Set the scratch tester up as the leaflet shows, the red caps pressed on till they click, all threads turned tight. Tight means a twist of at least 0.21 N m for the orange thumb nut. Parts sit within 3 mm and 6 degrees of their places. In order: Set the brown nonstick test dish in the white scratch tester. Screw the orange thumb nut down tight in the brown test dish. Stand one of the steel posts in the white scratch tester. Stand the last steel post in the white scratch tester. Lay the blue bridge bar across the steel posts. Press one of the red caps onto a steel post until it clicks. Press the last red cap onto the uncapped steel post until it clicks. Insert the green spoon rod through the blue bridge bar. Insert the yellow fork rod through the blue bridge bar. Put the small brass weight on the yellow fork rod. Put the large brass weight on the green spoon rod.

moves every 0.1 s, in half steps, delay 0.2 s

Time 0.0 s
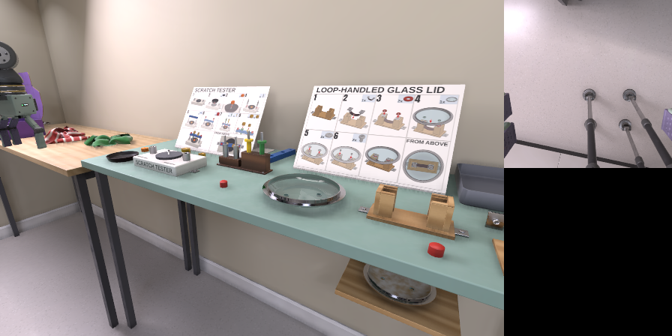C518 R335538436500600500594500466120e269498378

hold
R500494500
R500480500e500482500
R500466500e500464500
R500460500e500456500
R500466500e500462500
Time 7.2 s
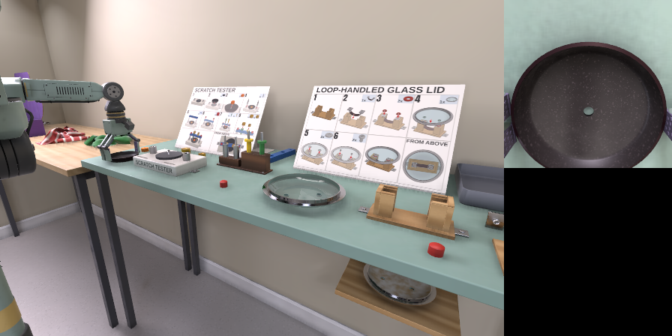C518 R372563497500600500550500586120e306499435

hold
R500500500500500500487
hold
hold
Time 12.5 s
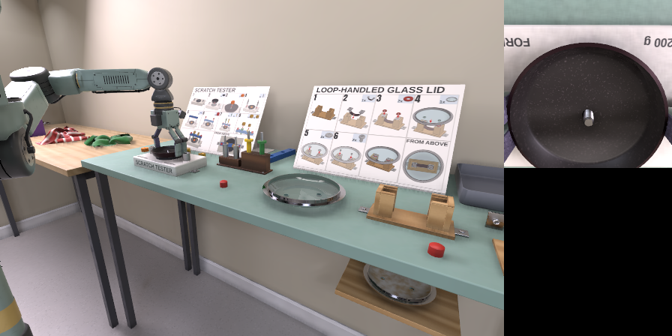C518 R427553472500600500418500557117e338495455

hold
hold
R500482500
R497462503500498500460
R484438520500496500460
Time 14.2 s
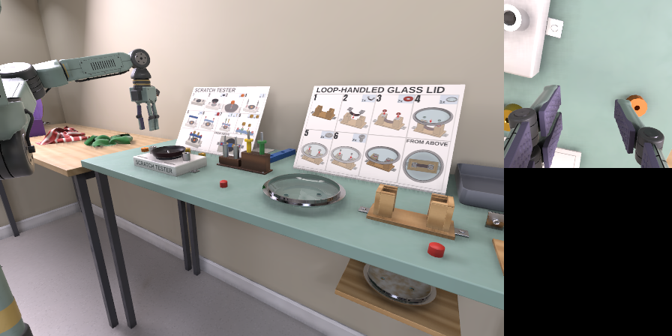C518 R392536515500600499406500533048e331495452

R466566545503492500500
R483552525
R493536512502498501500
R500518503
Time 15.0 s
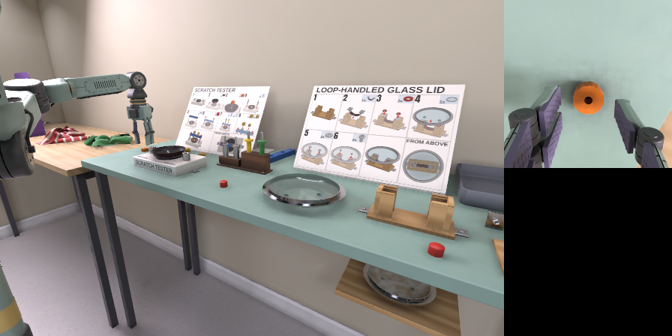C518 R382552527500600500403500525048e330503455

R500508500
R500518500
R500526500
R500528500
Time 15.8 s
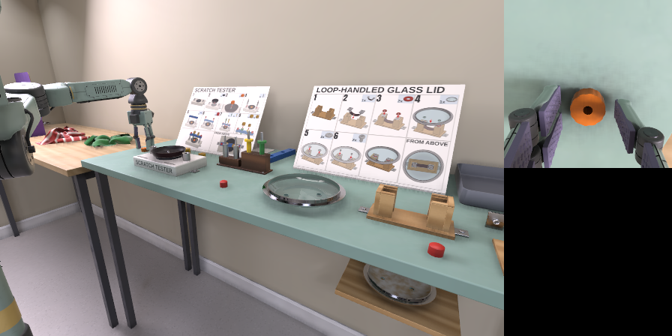C518 R382559528499600500403499525048e329506455

R500502500
hold
hold
hold
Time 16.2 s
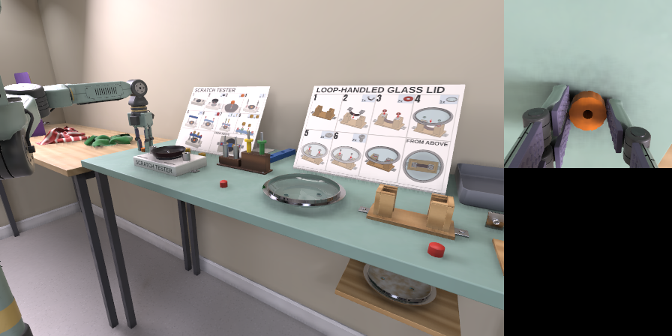C518 R382560528499600500403499525030e329506455

hold
R501484498
R505462494500496500500
R518436478500484500500
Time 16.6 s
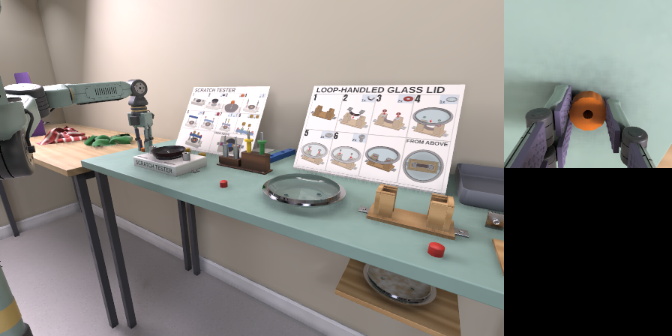C518 R382559527499600500403499525029e329506455

R531420461500472500500
R540418450500466500500
R542428444500464500500
R544442443498462499500
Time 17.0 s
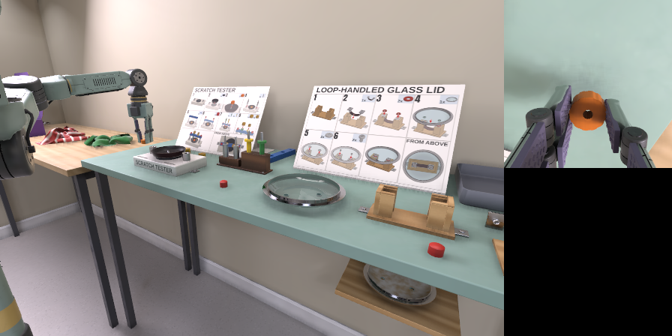C518 R387545522500600501401500511029e330497452

R546456440497460500500
R549472439497460500500
R549484439500460500500e503480493
R550490438500460500500e502500501
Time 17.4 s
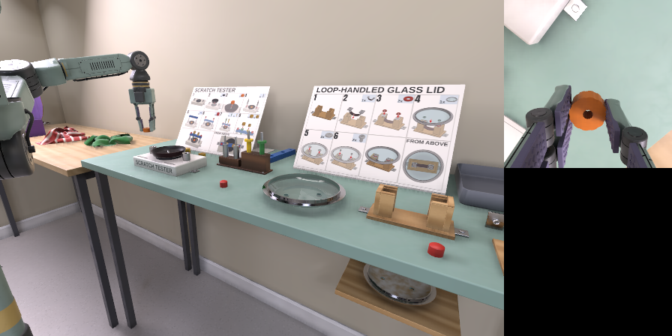C518 R396534509499600500402499483029e331488449

R549496439498462499500e503506505
R550500438498460499500e508504506
R547502438498460499500e510508510
R547504438498462499500e514504508
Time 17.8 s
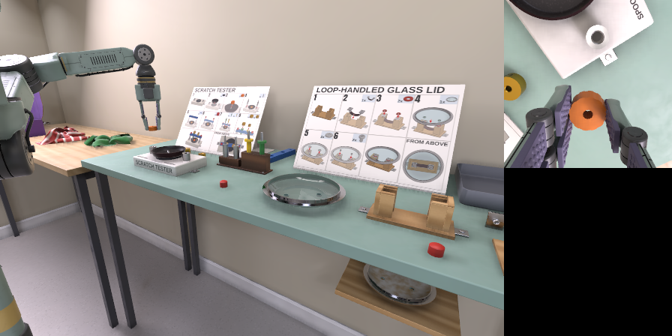C518 R407532496500600501411500455029e332488449

R547508438497460500500e517506511
R549512439499460502500e521510515
R545518444500460500500e520504511
R540530450498464499500e516498505
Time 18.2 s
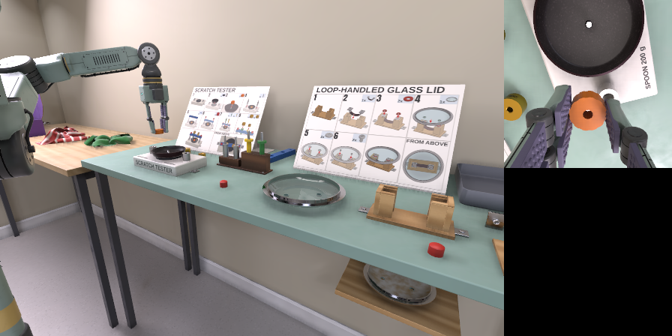C518 R418533482499600500428500431029e336489452

R531538458498468499500e510512510
R521538474500476500500e509528518
R511530486500488500500e505530517
R504516495
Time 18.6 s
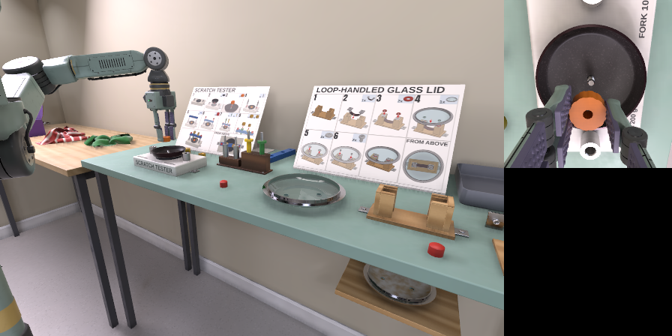C518 R425540472499600500447500415029e339492454

hold
hold
hold
R499504502
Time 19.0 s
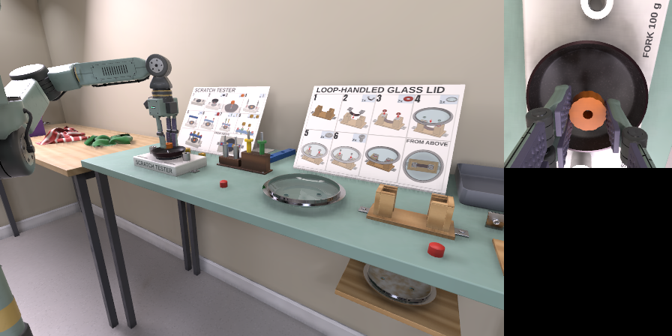C518 R426543471499600500450500413029e339494455

R499508502
R500510503
R502510501
R500510500
R500510500
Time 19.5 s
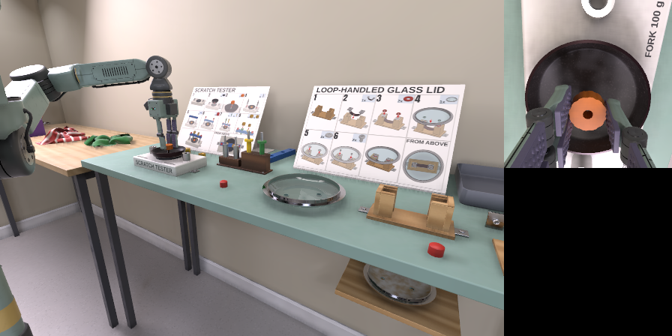C518 R426545472499600500450500413029e339494455

R500510500500498500500
R500510500
hold
hold
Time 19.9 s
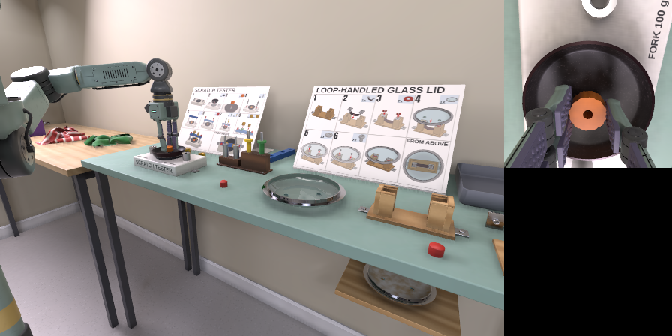C518 R426547472499600500451500413029e338495456

R499502502500516500500
R499502502500536500500
R500502503500566500500
R500502503500592500500
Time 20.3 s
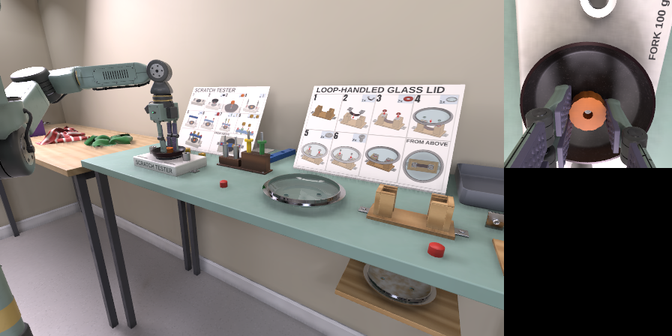C518 R426547471500600500444500417029e338496456

R500502503500606500500e502542514
R500502503500610500500e501534511
R500502503500608500500e499506502
R500502503501608498500
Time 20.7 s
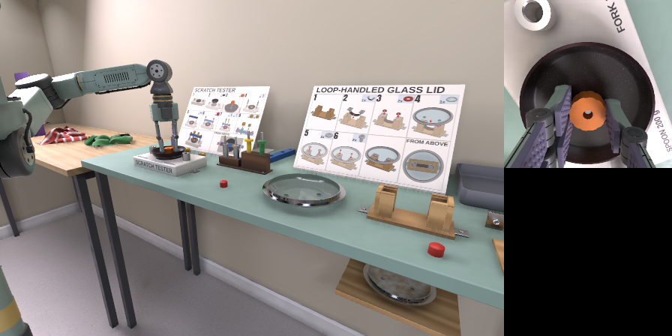C518 R426547471499600500405499470029e339503458

R500502503501610498500e496502499
R500502503500610500500e498496499
R500502503500608500500
R500502503500610500500e498498499
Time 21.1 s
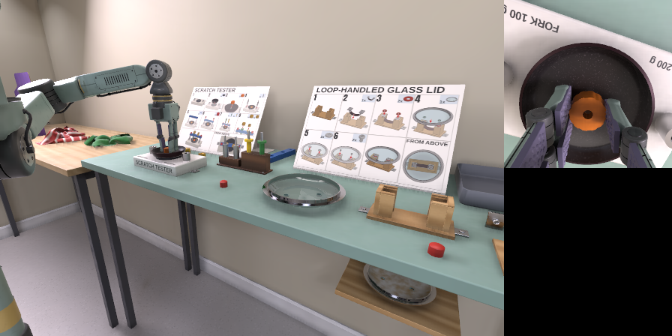C518 R426547471500600500412499548029e339503458

R500502503498610499500
R500502503498608499500e499508502
R500502503500610500500e497496497
R502502501501610498500
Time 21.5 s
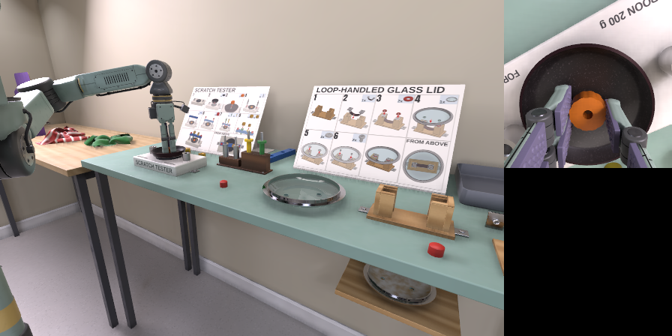C518 R426547472500600500472500596029e339504459

R502502501501610498500e496500499
R502502501500610500500e498494499
R502502501500608500500
R502502501501610498500e498500499
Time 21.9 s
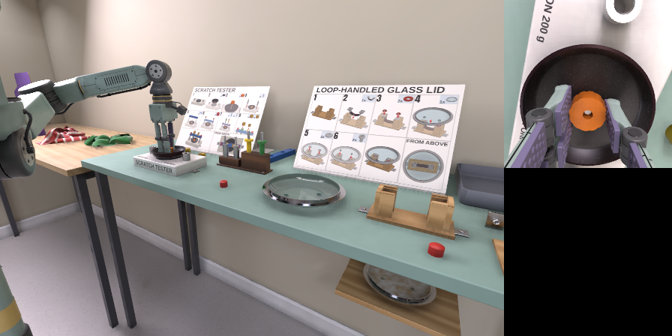C518 R426547472500600500549500587029e339503458

R502502501501608498500e498498499
R500502500500608500500e501494498
R500502500500610500500e498496499
R500502500500610500500
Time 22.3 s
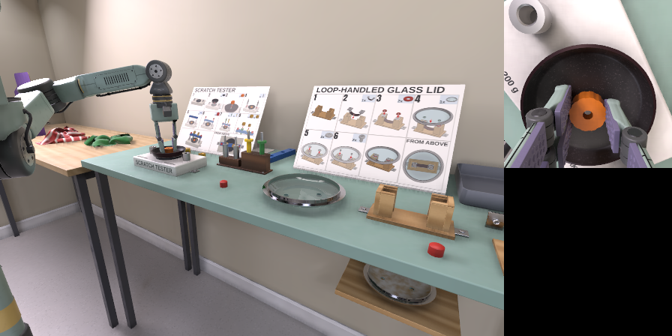C518 R426547472500600500597500525029e339503458

R500502500500608500500e498498499
R500502500498610499500e498498499
R499502502500606500500
R499502502500602500510
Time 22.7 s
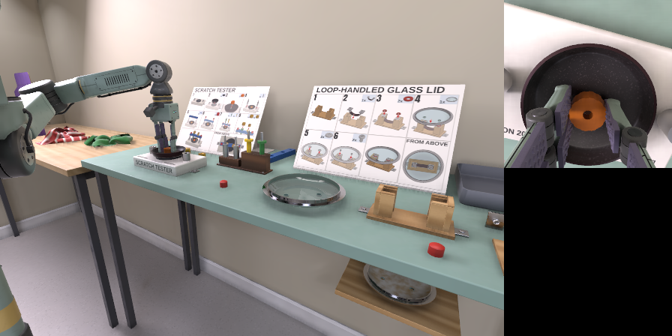C518 R426547472500600500585500448029e339503458

R499502502500568500500
R499502502500526500500
R500500500500466500500
R501498498500416500500
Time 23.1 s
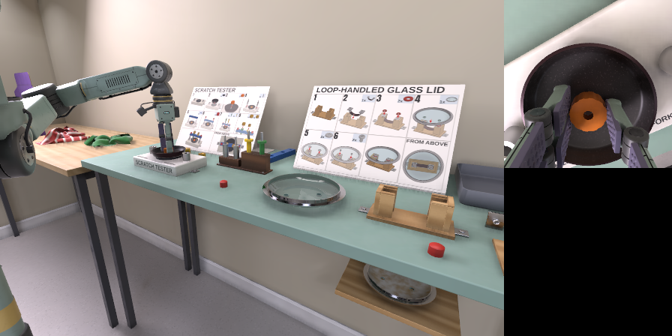C518 R426548472500600500541500409037e339508460

R500498500500394500500
R500500500500392500500
R500500500500388500500e494460485
R500500500500388500500
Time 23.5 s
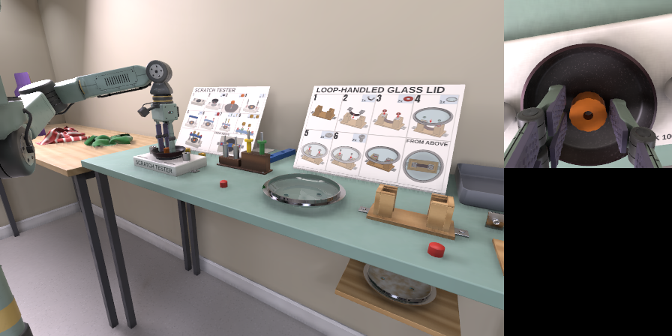C518 R426547472500600500584500446039e339502458

R500500500500390500500
R500500500498390499500e498480490
R500500500498390499500e498492496
R500500500500390500500e499504502
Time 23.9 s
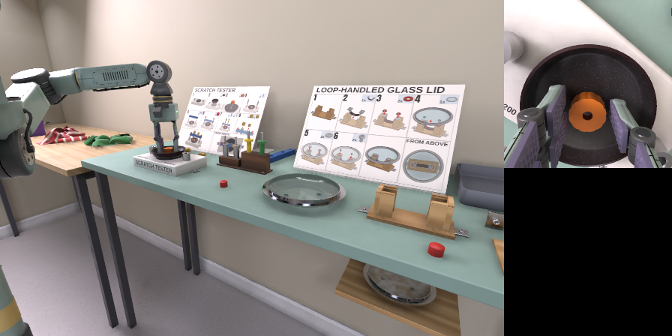C518 R426548472500600500597500525039e338495455

R500498500500390500500e500502500
R500500500500390500500e500494497
R499500502500388500500e500500500
R500500500500392500500e500500500
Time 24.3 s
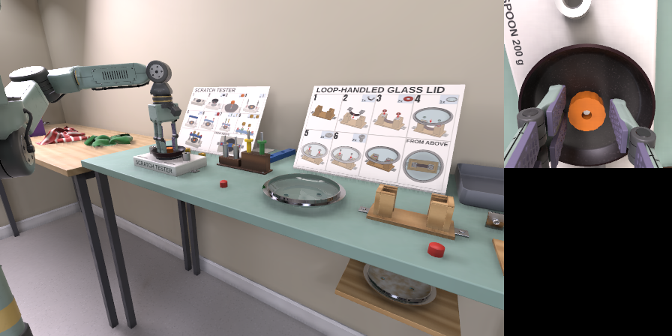C518 R426547472500600500548500588039e338494455

R500500500500388500500e500506503
R500500500500390500500
R500500500500390500500e502502501
R498500499499392502500e502502501
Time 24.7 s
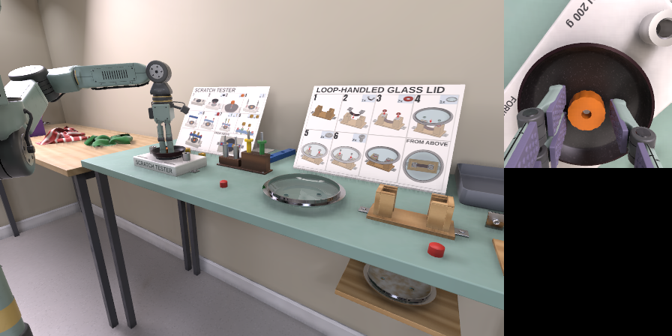C518 R426547472500600500469500595039e338494455

R500500500500388500500e502510504
R500500500500390500500e501498498
R500500500500390500500e500500500
R500500500500390500500e500498500
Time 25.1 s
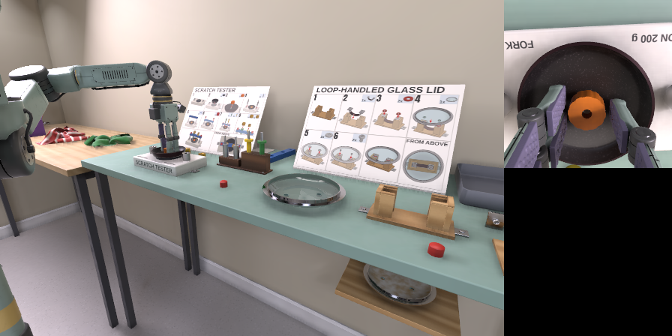C518 R426547472500600501410500543039e338495455

R500500500500390500500e501494498
R500500500499390502500e500500500
R500500500500390500500e500500500
R500500500500390500500e500506503
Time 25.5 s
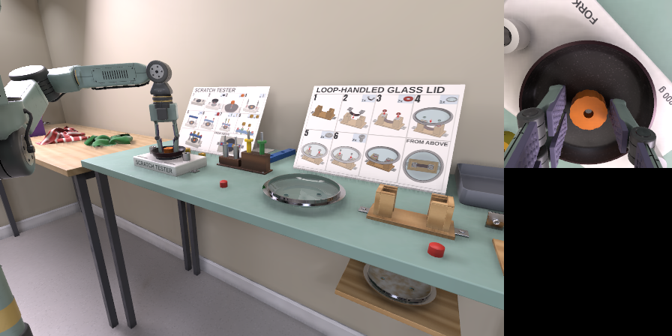C518 R426547472500600500406500465039e338494455

R500500500500390500500
R500500500500396500482e500478490
R500500500500440500500
R500500500500484500500
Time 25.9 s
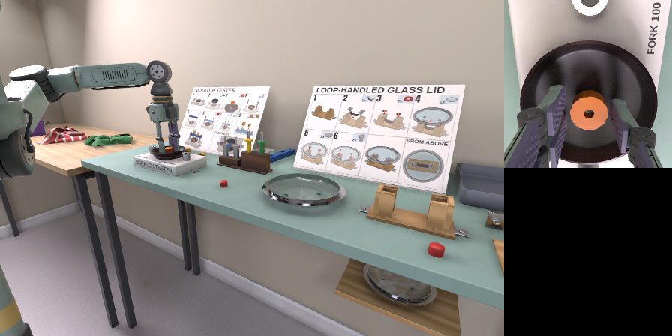C518 R426547472500600500460500408039e338492454

R500500500500504500500
hold
hold
R500500503500546500500
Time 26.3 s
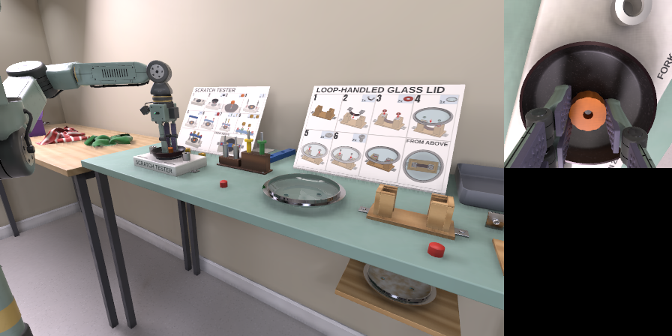C518 R426547472500600500475500403029e338492454

R500500503500590500490
R500500503500608500500
R500500503500610500500
R500500503500608500500
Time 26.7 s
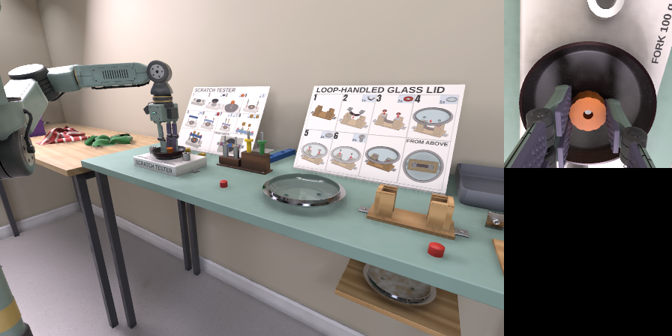C518 R426547472499600500438500422029e338496456

R499500502500608500500e503542515
R499500502500610500500e501534511
R500500503500610500500e499504502
R500500503500610500500
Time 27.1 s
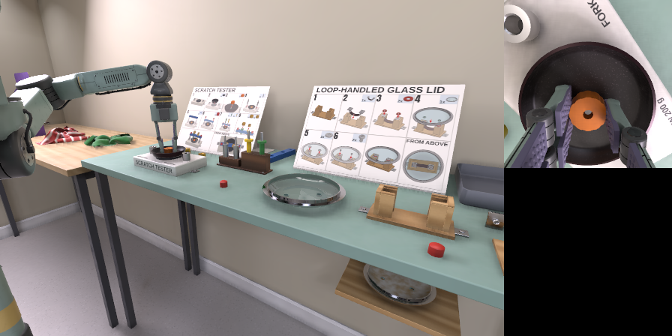C518 R426548472499600500401499489029e339504459

R500500503498610499500e498498499
R500500503498608499500e497496497
R499500502500610497500
R499500502500608497500e498500499
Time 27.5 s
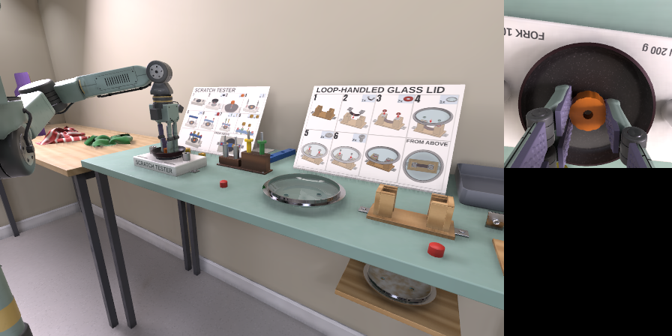C518 R426548472499600500423499564029e339503458

R500500503500610500500
R500500503500608500500e500508503
R500500503500610500500e497496497
R500500503500610500500
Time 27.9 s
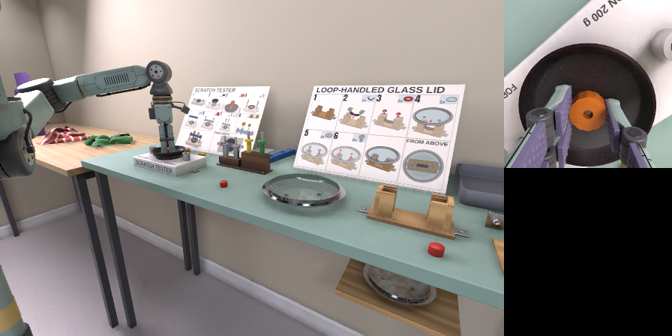C518 R426548472500600500491500600029e339504459

R500500503500606500500e500500500
R500500503500608500500e498494499
R500500503500608500500e498496499
R500500503500608500500e501494498
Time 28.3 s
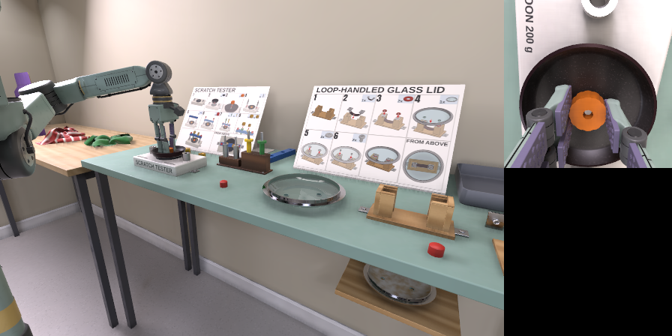C518 R426548472500600500565500576029e339504459

R500500503500608500500
R500500503500608500500e500500500
R500500503500608500500e500492497
R500500503500606500500
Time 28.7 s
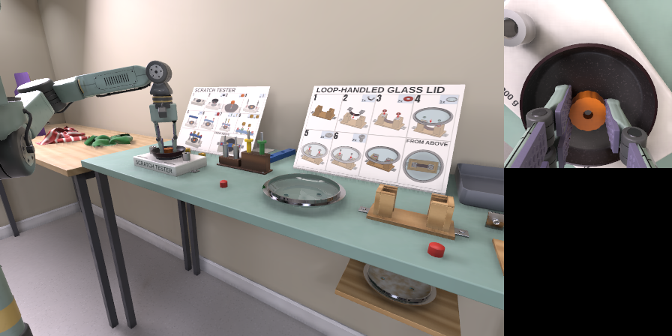C518 R426548472500600500600500505029e339504459

R500500503500610500500e498496499
R500500503498610499500e498496499
R500500503500600500510
R500500503500570500500
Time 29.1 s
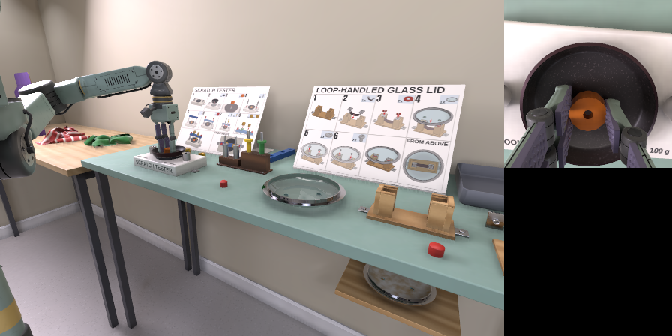C518 R426548472500600500574500433029e339503458

R499500502498528499500
R498500499498468499500
R501498498500418500500
R501498498500392500500
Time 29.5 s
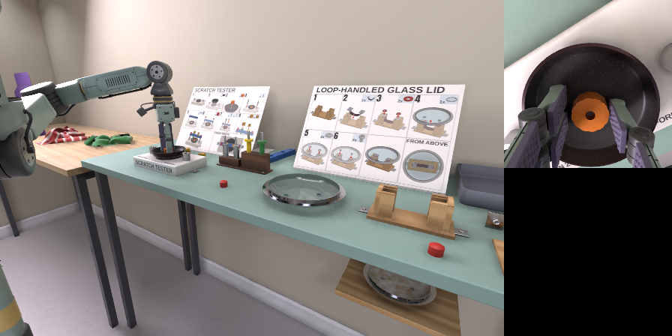C518 R426548472500600500544500410039e339505459

R500500500500390500500
R500500500500390500500
R500500500500392500500e498458483
R500500500500390500500e499472489
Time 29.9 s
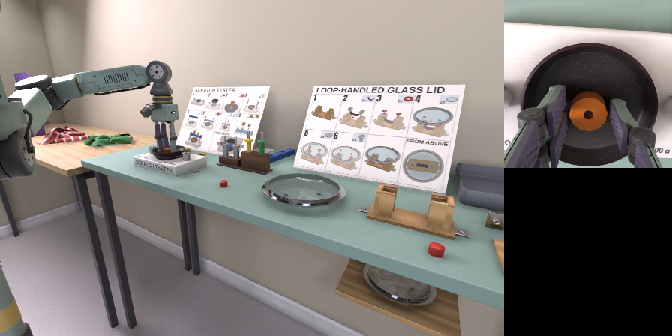C518 R426548472500600500594500466039e338498456

R500500500500390500500e498492496
R500500500498390499500e496508502
R500500500500388500500e499504502
R500500500500388500500e500494497
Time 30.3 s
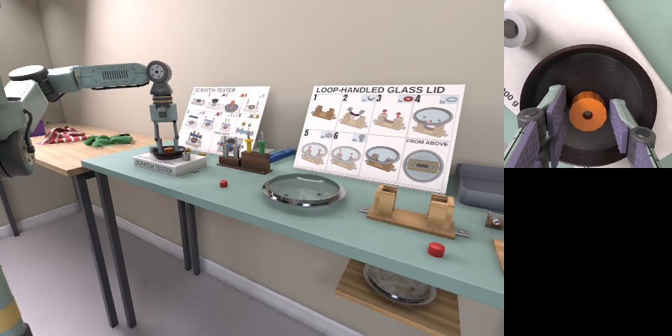C518 R426548472500600500590500545039e338495455

R500500500500392500500e500500500
R500498500500390500500e500500500
R500500500500392500500e500506503
R500500500500390500500
